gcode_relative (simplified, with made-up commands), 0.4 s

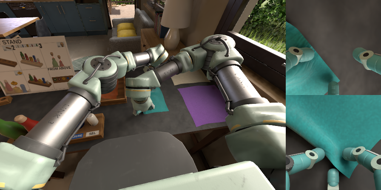R 416 -70 21, 31 -12 -94, -94 -17 -29, 30, tips 0 -23 147, 20 12 147, -20 11 146. L 638 -145 28, 41 7 -91, 90 15 42, 64, tips 0 40 147, 34 -20 146, -35 -20 147. Base. Head -10 48. Camera 104 -15 478, 65 -12 -75, -17 -98 0

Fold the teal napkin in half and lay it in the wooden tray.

T1 G91 G1 X0.3 Y-6.8 Z-0.2 A0.0 B0.0 C0.0 S30.7
T2 G91 G1 X0.0 Y-0.1 Z-4.8 A0.0 B0.0 C0.0 S64.2
